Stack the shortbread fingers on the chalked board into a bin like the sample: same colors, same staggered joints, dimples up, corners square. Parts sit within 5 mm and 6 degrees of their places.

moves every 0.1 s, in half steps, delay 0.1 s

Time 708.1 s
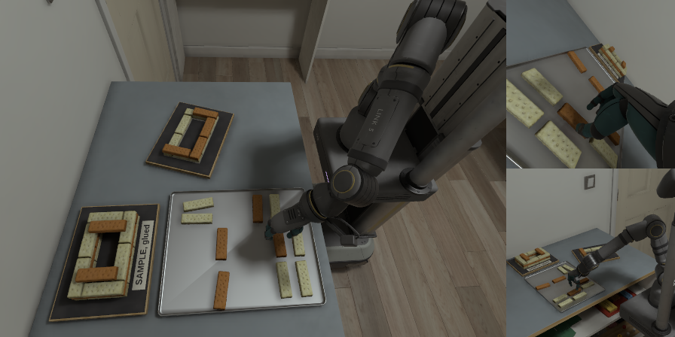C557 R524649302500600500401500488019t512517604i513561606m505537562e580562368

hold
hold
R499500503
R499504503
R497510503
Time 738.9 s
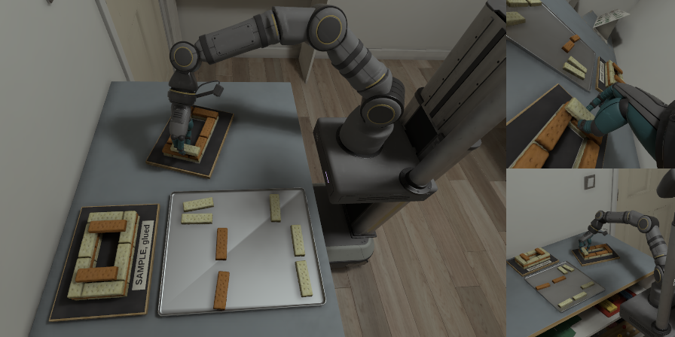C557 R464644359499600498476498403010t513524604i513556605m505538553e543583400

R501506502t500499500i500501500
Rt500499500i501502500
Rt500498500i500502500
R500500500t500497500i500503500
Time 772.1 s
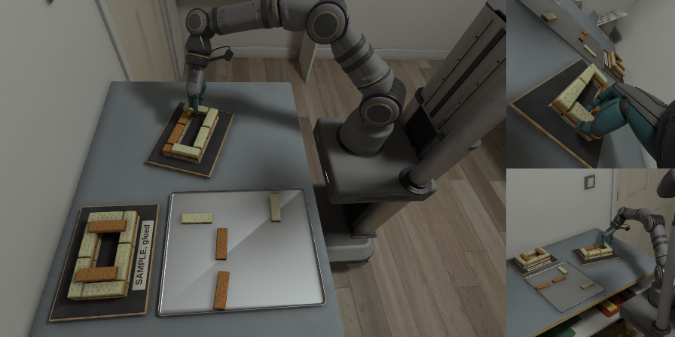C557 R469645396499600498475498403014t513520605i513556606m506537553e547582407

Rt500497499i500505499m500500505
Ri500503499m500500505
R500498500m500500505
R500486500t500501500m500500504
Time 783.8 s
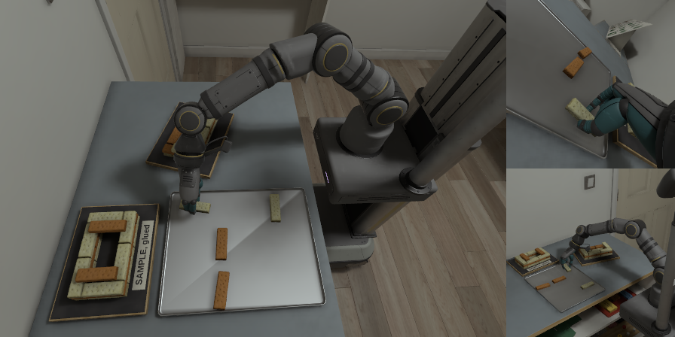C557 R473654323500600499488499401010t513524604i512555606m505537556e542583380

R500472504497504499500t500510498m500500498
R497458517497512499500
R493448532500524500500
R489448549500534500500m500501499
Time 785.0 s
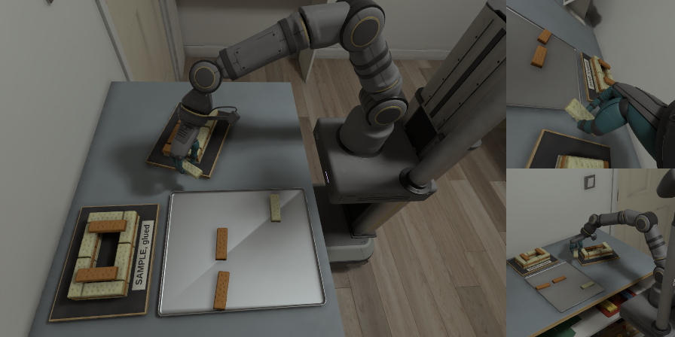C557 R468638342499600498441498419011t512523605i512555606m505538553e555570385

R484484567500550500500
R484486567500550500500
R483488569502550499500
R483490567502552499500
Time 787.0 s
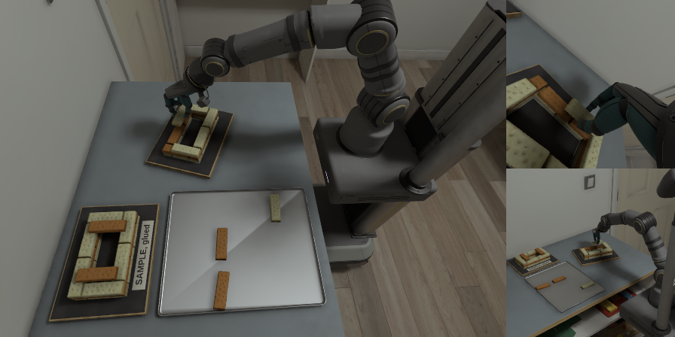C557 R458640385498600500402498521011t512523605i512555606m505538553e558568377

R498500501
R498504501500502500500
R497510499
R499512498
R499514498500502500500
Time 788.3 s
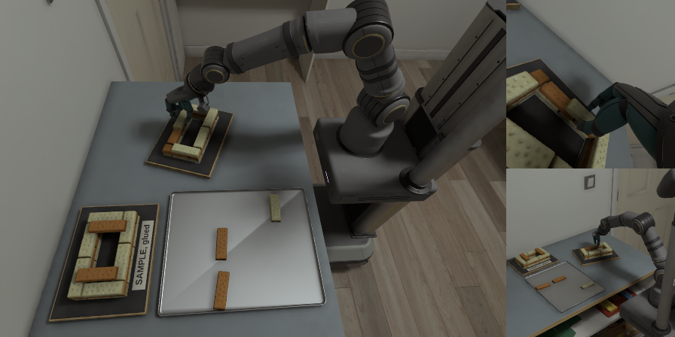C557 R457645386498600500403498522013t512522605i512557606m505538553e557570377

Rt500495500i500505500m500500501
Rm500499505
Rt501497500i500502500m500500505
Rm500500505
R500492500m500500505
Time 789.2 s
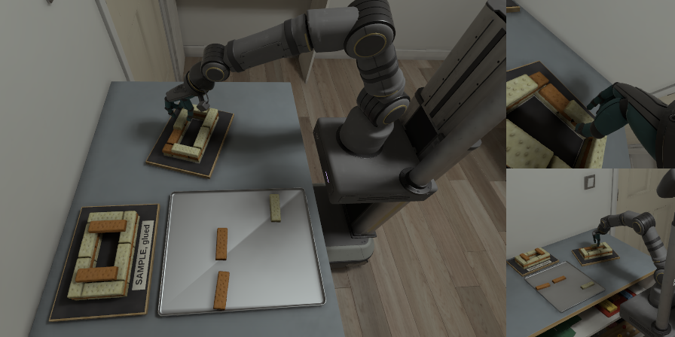C557 R458643385498600500403498522020t513517605i513562606m505536561e558569377

R541452413500492500500
R557464394500490500500
R566476386500490500500
R574486384499490498500
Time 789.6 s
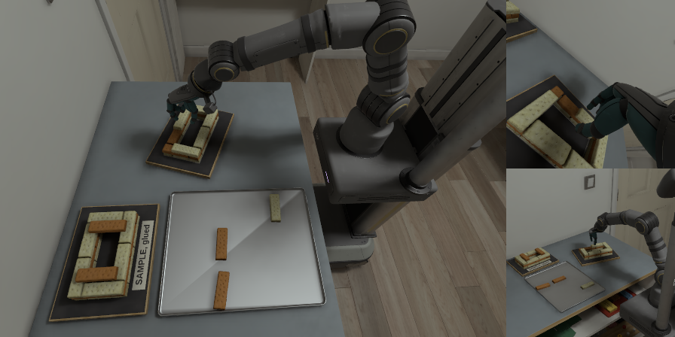C557 R463635373498600500402498519020t513517605i513562606m505537562e565565374

R582494385499490498500
R587500392499490498500
R593506396500488500500
R598510402500488500500
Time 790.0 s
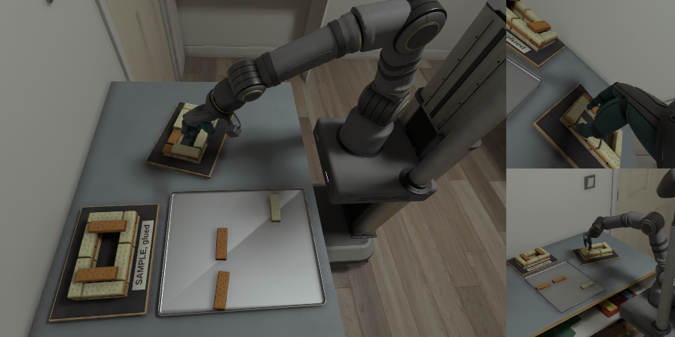C557 R476633355498600500401498514020t513517605i513562606m505537562e575562373

R605514408500488500500
R608518415499488498500
R613524420499490498500
R614530428499490498500
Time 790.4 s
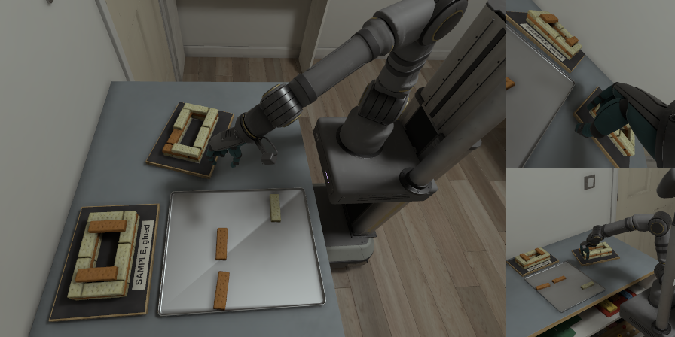C557 R492635340498600500400498507020t513517605i513562606m505537562e583559376

R617534433500490500500
R612540442500490500500
R603546451499490498500
R583548464
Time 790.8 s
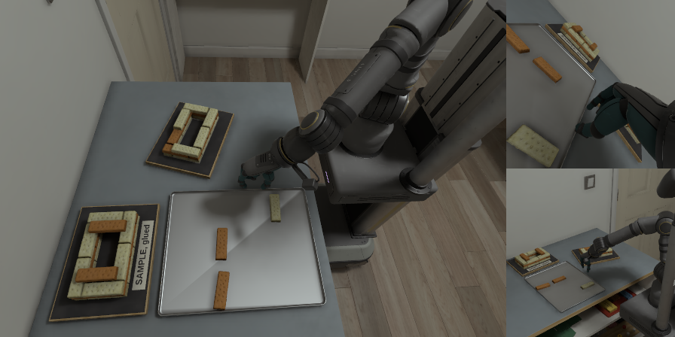C557 R511641328498600500400498502020t513517605i513562606m505537562e587558380

R560548477499496498500
R536540488
hold
R506512499
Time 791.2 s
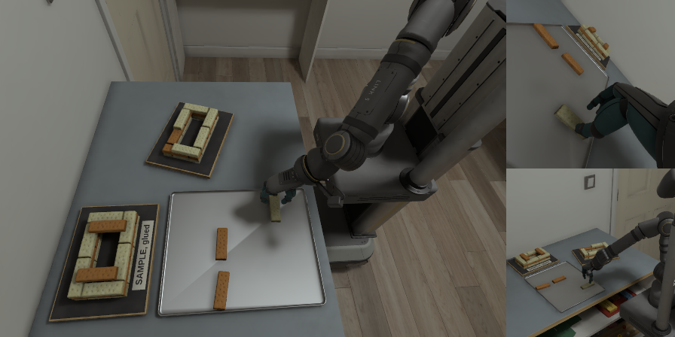C557 R522648323498600500400498499020t513517605i513562606m505537562e588558379

hold
hold
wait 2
R498504501
R498508501
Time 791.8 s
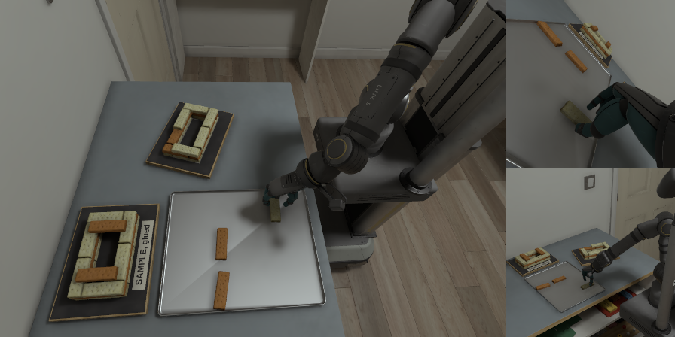C557 R523650323498600500400498498020t513517605i513562606m505537562e588558378

R500512500
R500514500
R498516501
R498516501
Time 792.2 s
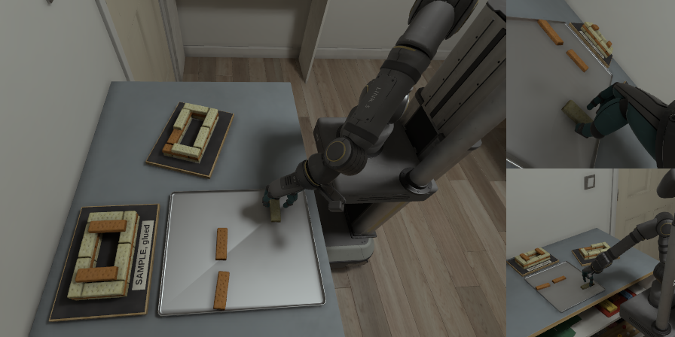C557 R523651323498600500400498498020t513517605i513562606m505537562e588559377

R498512501
R498508501
hold
R499502503
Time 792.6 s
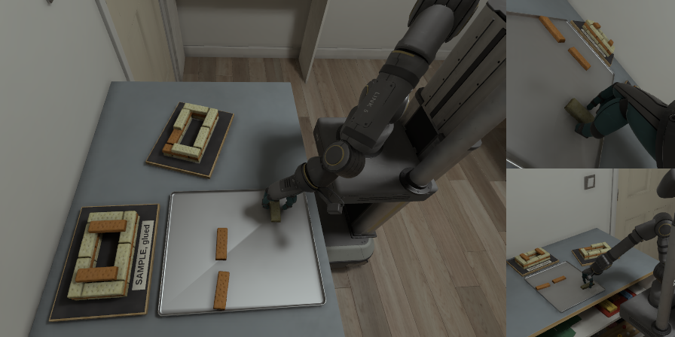C557 R523654323498600500400498498020t513517605i513562606m505537562e587559376

hold
Rt500503500i500496500
Rt500506500i500493500
Ri500493500
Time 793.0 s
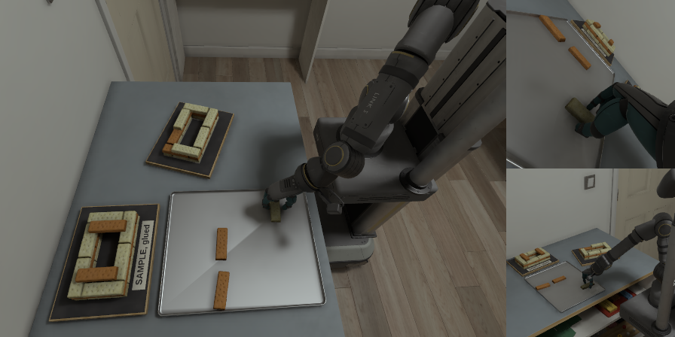C557 R523654323498600500400498498018t513518605i513560606m505537562e587559375

Rt500505500i500493500
Rt500501499i500496499
Rt500505499i501494498
Rt501509498i502491497m500500497
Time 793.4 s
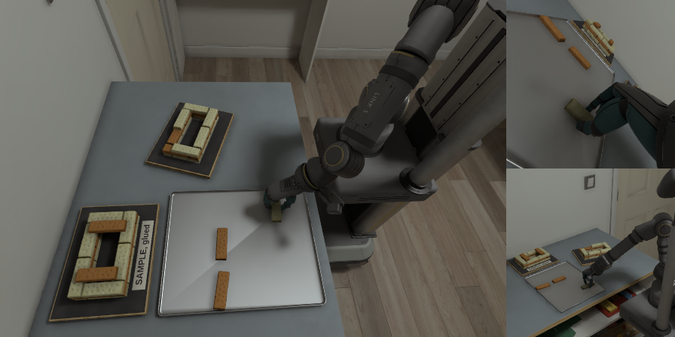C557 R523654323498600500400498498012t513521605i512555606m505537562e587559375

Rt501511497i502490497
Rt501511497
Rm500500497
hold
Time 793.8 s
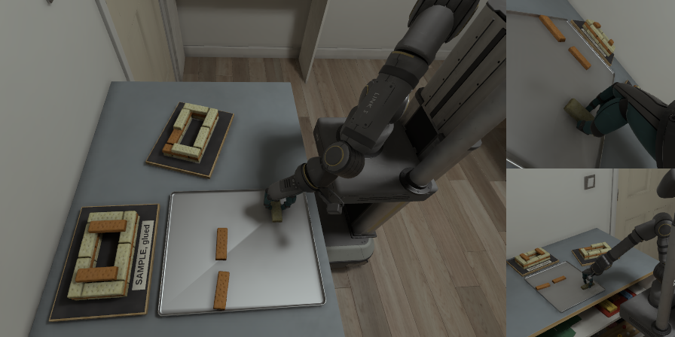C557 R523654323498600500400498498011t513522604i513554605m505537559e587559375

Rm500500497
hold
Rm500500498
hold
R498498501m500500498
R498494501
R498488501
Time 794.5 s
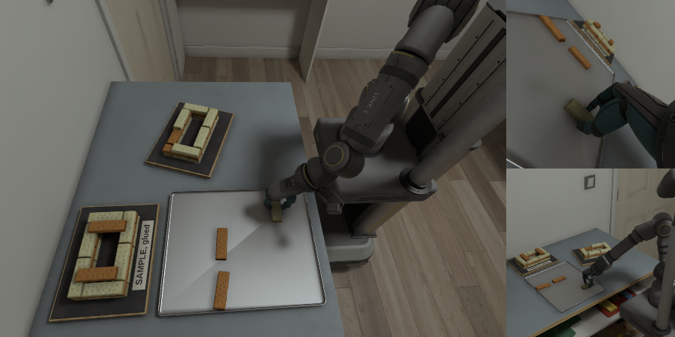C557 R523654323498600500400498498011t513522604i513554605m505537555e587559375

R496478502m500501498
R486464504
R466450507500502500500
R437440511500506500500
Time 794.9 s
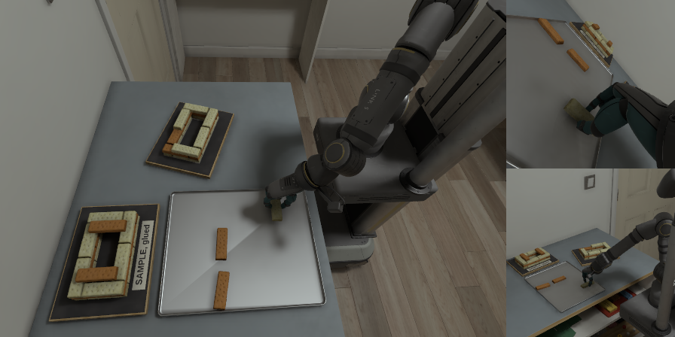C557 R523651323498600500400498498011t513522604i513554605m505538553e588559377

R407436518500508500500
R385440527500510500500
R370448538500512500500
R365456547500512500500e466514454
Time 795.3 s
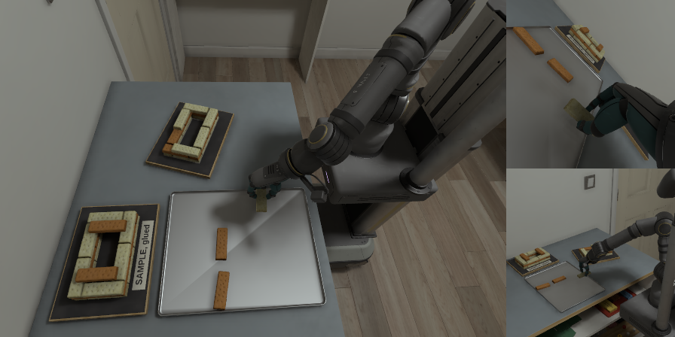C557 R510642325499600500400499502011t513522604i513554605m505538552e586559377

R365464556501512502500
R366468564499512503500
R371474573499512503500
R375482582499514503500
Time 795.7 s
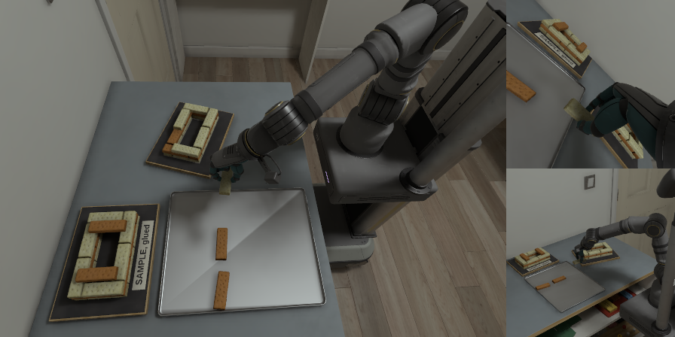C557 R489635333499600500400499509011t513522604i513554605m505538552e580561370

R381488590501514502500
R387496598501514502500
R395502606500512500500
R404510606498512501500
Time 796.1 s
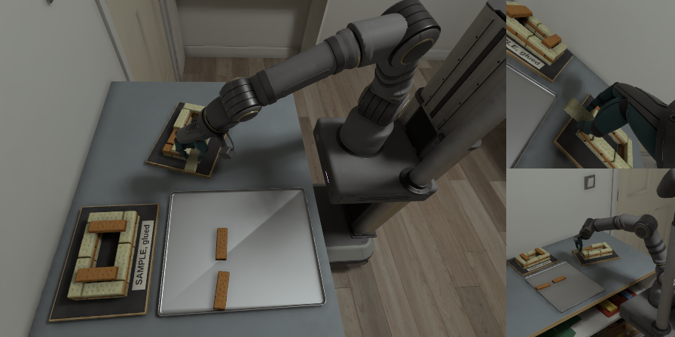C557 R470633346499600500401499517011t513522604i513554605m505538552e569566367

R417520602498510501500
R434530586501508502500
R455538565501506502500
R473536541
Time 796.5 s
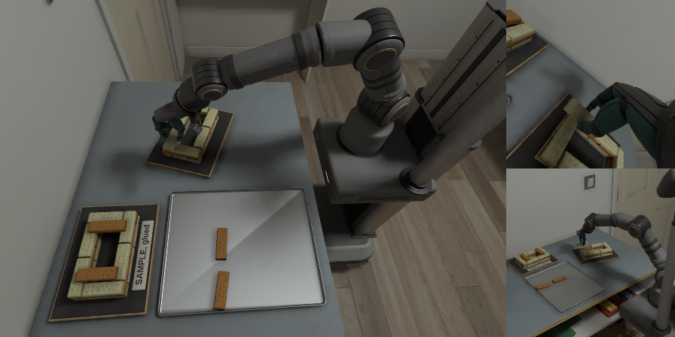C557 R456636362499600500403499523011t513522604i513554605m505538552e558571369

Rt502510498
hold
hold
hold
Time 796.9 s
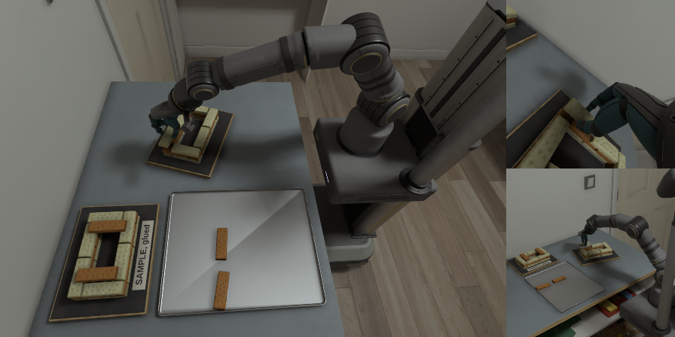C557 R452640367498600500403498524011t514522604i513554605m505538552e554573369

R498500501
R498504501
R499508503
R501512502
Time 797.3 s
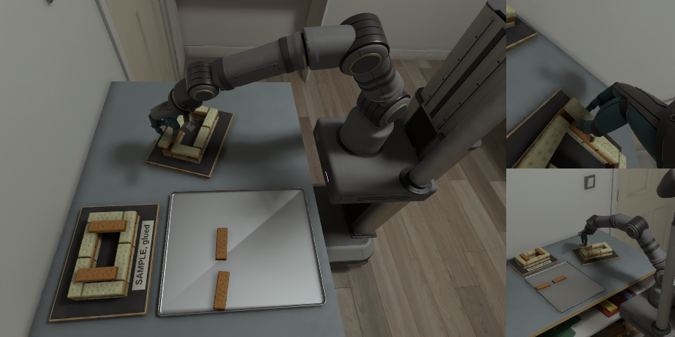C557 R452641367498600501403498524011t514522605i513554605m505538552e554574369

R501514502
R503514503
R504514505
R505514506i501492498
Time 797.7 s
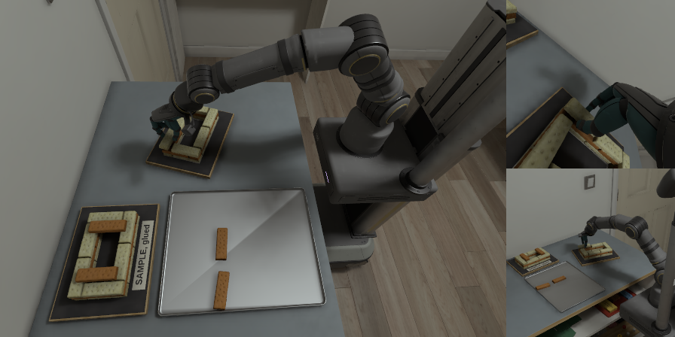C557 R452643367498600501403498524011t514522605i513554605m505538552e554574369

R504510505t500504499i500496499
R503508503t500499500i500501500
hold
Rt500498500i500501500
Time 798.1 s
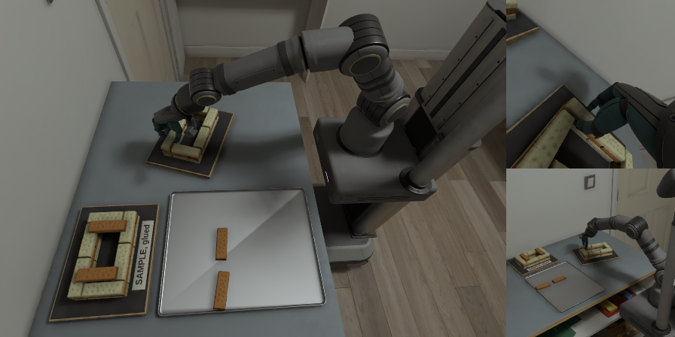C557 R453645367498600501403498524013t514521605i513555606m505538552e554574369

Rt500498500i500502500
Rt500496500i500504500
Ri500505500m500499504
Rt499498500m500498506
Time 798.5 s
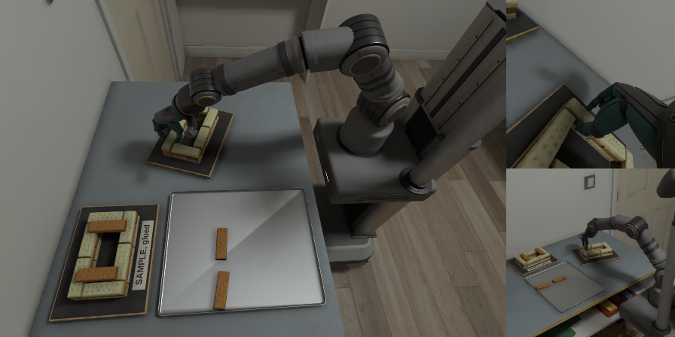C557 R453645367498600501403498524018t514518605i513558606m505538552e554574369

Rm500499507
R498496501t499500500m500500505
R500482500m500500504
R504466494
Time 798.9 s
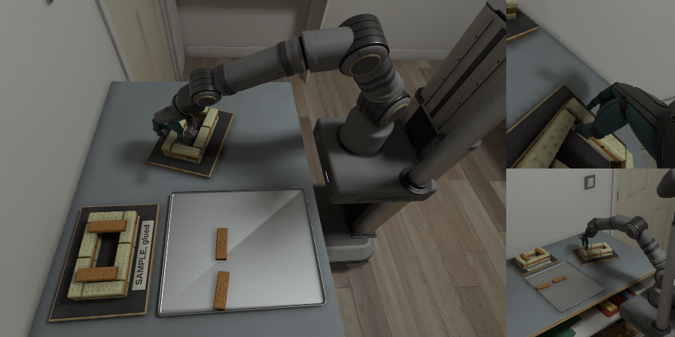C557 R453645367498600501403498524020t513517605i513561606m505536560e554574369

R513450472
R525446444500498500500
R538452410500496500500
R547462386500494500500
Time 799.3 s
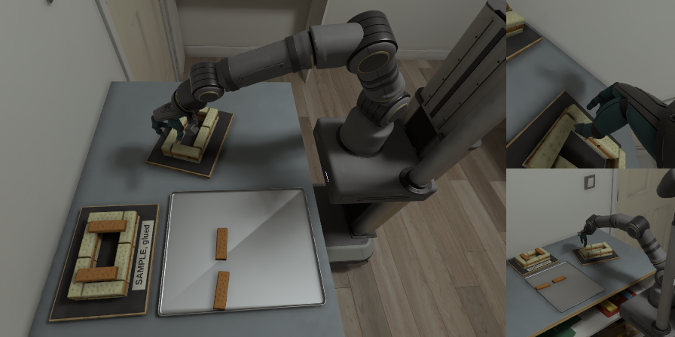C557 R455638362498600500403498523019t513517605i513561606m505536562e557572368

R553474372500494500500
R557484366499492498500
R560492362499492498500
R560498362
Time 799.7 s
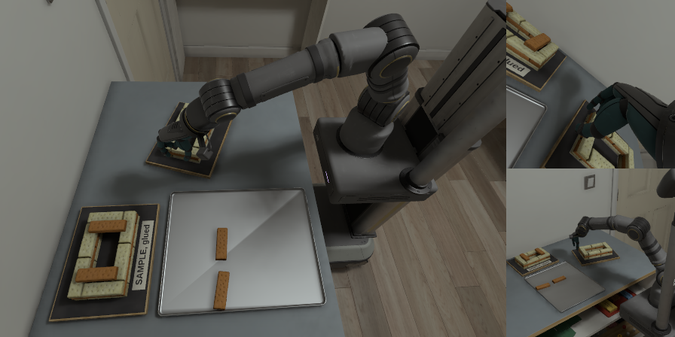C557 R464633342498600500402498520019t513517605i513561606m505536562e563570363

R560504362500494500500
R560510362500494500500
R558514363500492500500
R558518363500492500500
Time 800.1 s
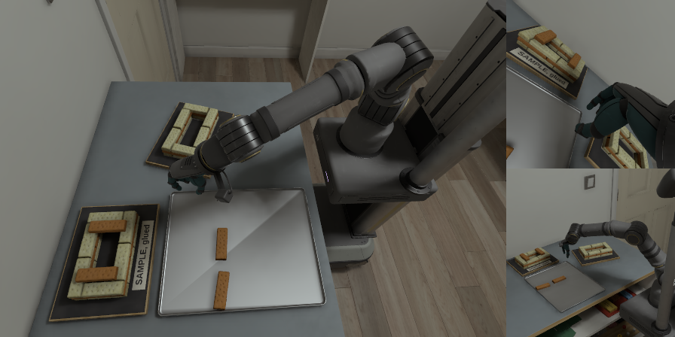C557 R473634320498600500401498517019t513517605i513561606m505536562e567571356

R558520363500492500500
R559526365
R557532366498494501500
R555538371498492501500
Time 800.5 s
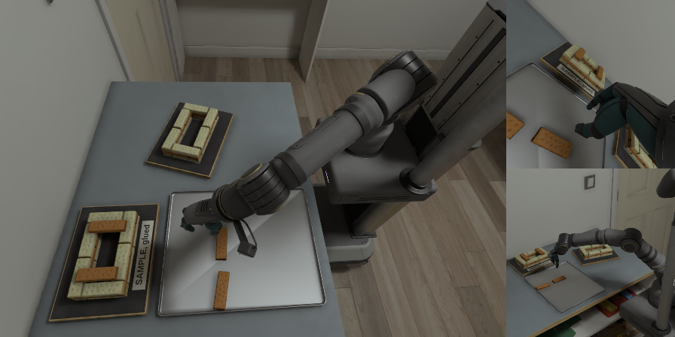C557 R483638298498600501401498513019t513517605i513561606m505536562e569577348

R549544383
R543548401499494498500
R531550429
R521544455
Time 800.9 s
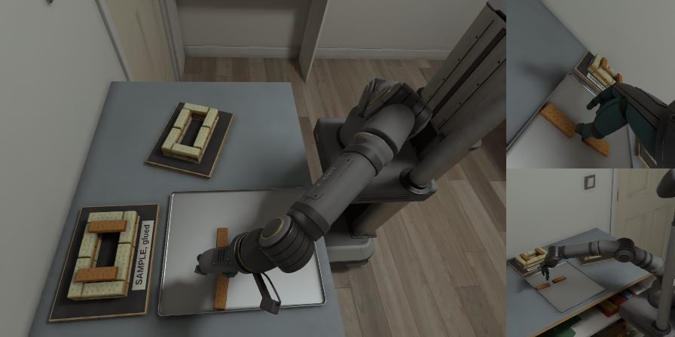C557 R491645279498600500400498510019t513517605i513561606m505536562e570586339

R510530478
hold
hold
hold
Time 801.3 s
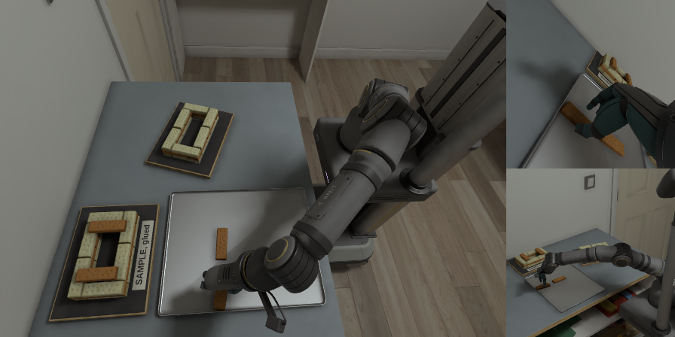C557 R492650275499600500400499509019t513517605i513561606m505536562e569591335

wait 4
R499498503
hold
hold
R499500503
R501504502
R501510502
R500512500
R498514501
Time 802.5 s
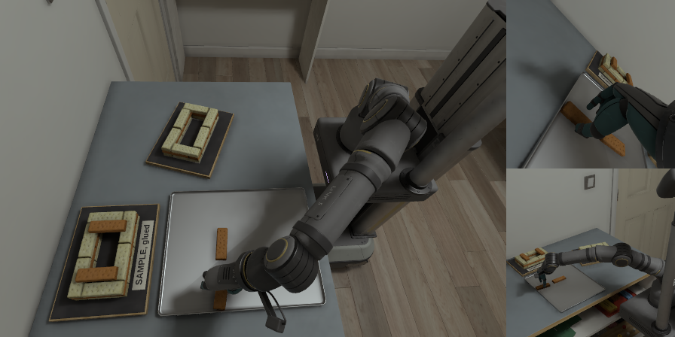C557 R493650275499600500400499509019t513517605i513561606m505536562e569591335

R499514503
R499514503
R501512502
hold
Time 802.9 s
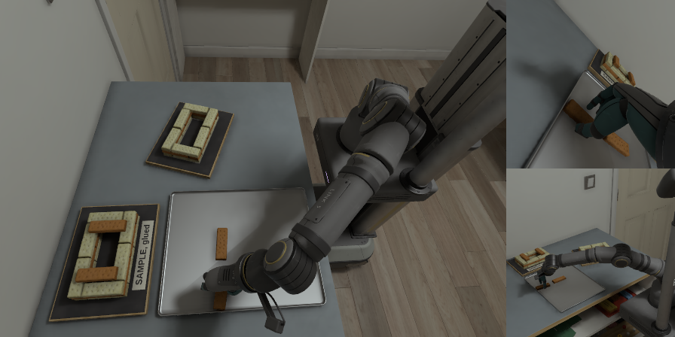C557 R492653275499600500400499509019t513517605i513561606m505536562e569592335

hold
R499500503
R499500503t500505500i500495500
Rt500506500i500494500
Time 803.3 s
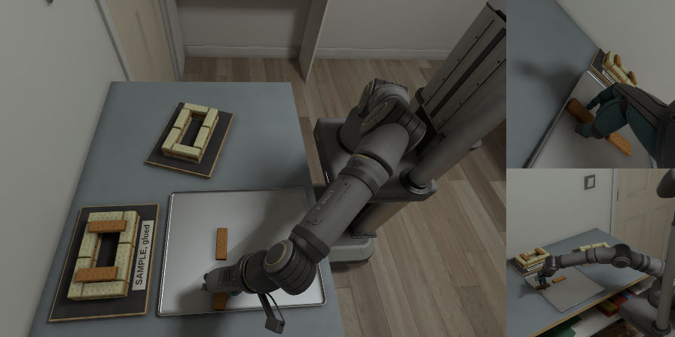C557 R493654275499600500400499509019t513517605i513561606m505536562e569593335

Ri500494500
Rt500505500i500494500
Rt500501500i500498500
Rt500504499i500494498
Rt501509498i501490497m500500498
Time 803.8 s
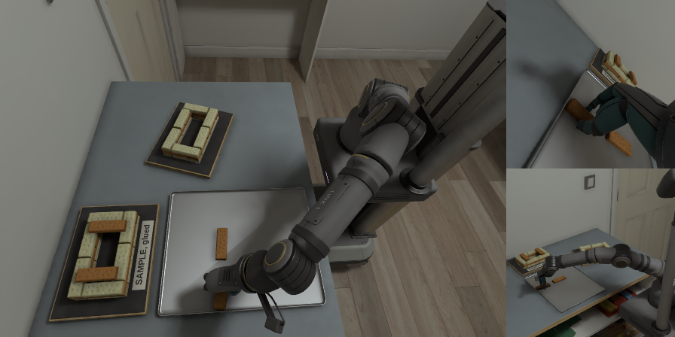C557 R493654275499600500400499509012t513522605i513556606m505536562e569592335

Rt501510497i501490497m500500497
Rt501511497i502490497
Rm500500497
hold
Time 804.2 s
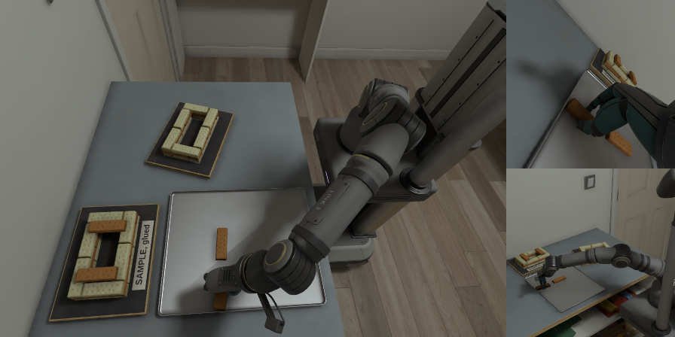C557 R493654275499600500400499509010t513522604i513554605m505536559e569593335

Ri501490497m500500497
hold
hold
R498494501m500500498
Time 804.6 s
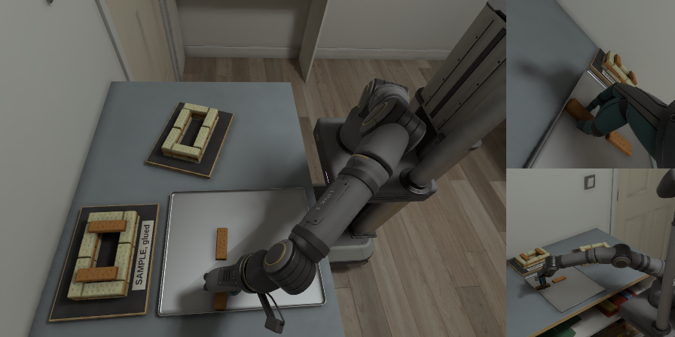C557 R493654275499600500400499509010t513523604i513554605m505536556e569593335

R498490501
R499482503
R499472507500498500500m500501498
R494456525500490500500
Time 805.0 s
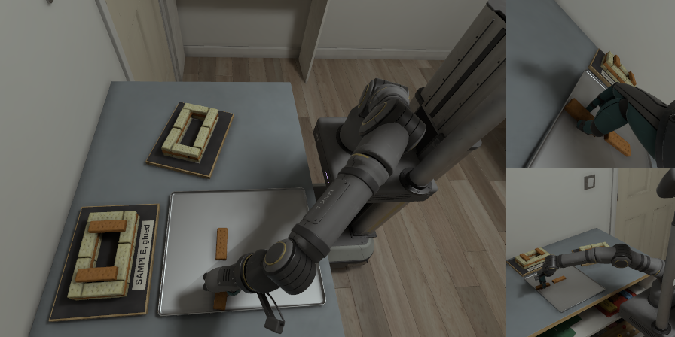C557 R492653275499600500400499509010t513523604i513554605m506536554e569592335

R485444544500482500500
R477438570498470501500
R471440590500460500500
R468448603500454500500
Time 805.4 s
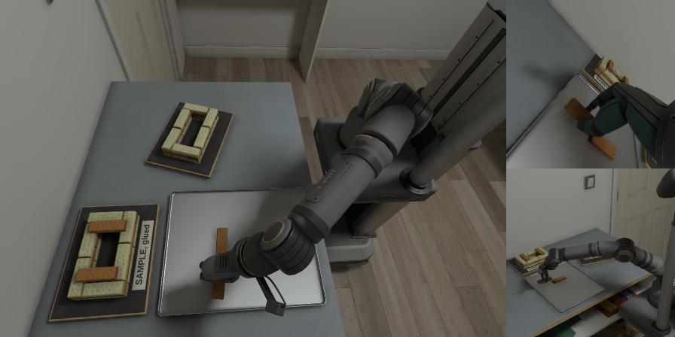C557 R491645280498600500400498501011t513523604i513554605m506537553e570584340

R466456608500452500500
R466462608500452500500
R464468609500452500500
R464470609500452500500
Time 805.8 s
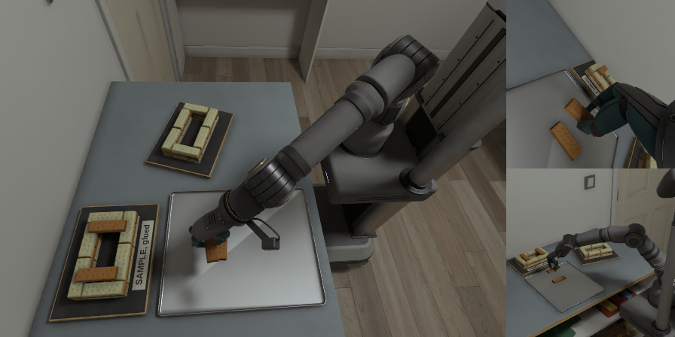C557 R485638296499600500403499475011t513523604i513554605m506537553e569572354

R464474609500452500500
R464476609500450500500
R464478609500450500500
R464482609500450500500
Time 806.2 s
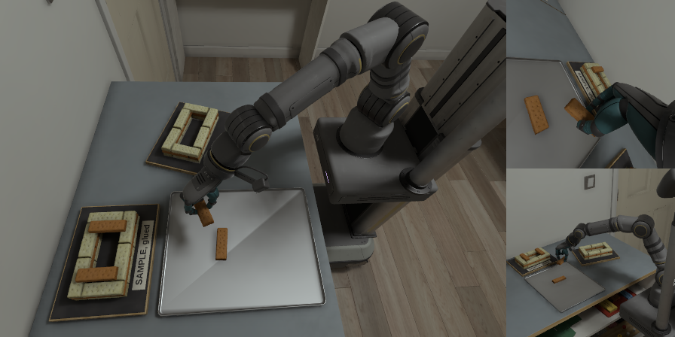C557 R480634313499600499413499451011t513523604i513554605m506537553e566566369

R464484609499450503500
R464486609499450503500
R464490609498450501500
R462494610498450501500e457524546
